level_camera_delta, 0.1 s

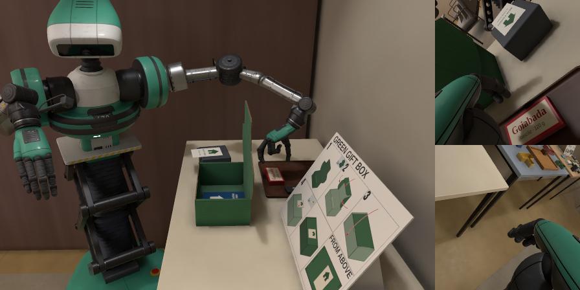R -422 411 749, -1 100 -1, 51 0 -86, 96, tips 15 -12 123, 21 106 124, 4 106 125, -13 107 122, -28 104 102. L 201 544 1140, 0 99 -14, 100 0 3, 76, tips 15 -1 124, 23 -92 125, 7 -92 125, -10 -40 66, -21 -39 60. Base. Camera 626, -1 39 92, 100 1 0

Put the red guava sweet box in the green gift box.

R500500500500500500500 L501521501500500500491t500495500i500505500m500505500r500500500l500500500 B500500500
